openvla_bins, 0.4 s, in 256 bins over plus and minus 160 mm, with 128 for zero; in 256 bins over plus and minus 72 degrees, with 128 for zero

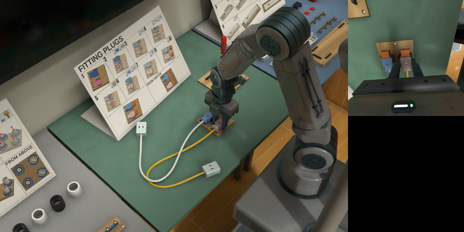R 161 19 1473, 3 65 76, 71 52 -47, 30. Base. Camera 1932, -2 -65 -76

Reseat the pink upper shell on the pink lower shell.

128 130 131 128 128 128 57 128 128 128
